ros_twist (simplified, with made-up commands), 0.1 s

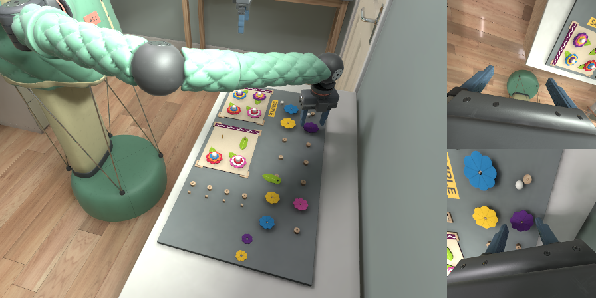R 970 -169 48, 0 0 -100, 96 27 0, 58. L 668 178 208, 0 0 -100, 0 -100 0, 110. Camera 839 -1006 739, -14 68 -72, 98 21 0

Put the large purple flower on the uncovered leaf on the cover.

right_twist: {linear: {x: 0.001, y: 0.002, z: -0.018}, angular: {x: 0.00, y: 0.00, z: 0.00}}
right_gripper: {position: 0.058}
left_twist: {linear: {x: 0.000, y: 0.000, z: 0.000}, angular: {x: 0.00, y: 0.00, z: 0.00}}
left_gripper: {position: 0.110}
